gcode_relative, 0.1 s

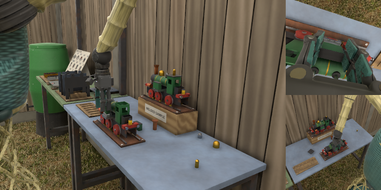R 529 -13 133, 0 0 -100, 29 96 0, 49. Base. Camera -166 -903 484, 71 65 -26, 68 -73 2

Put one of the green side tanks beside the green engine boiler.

G91 G1 X0.0 Y0.1 Z-2.5 A0.0 B0.0 C0.0 S39.1
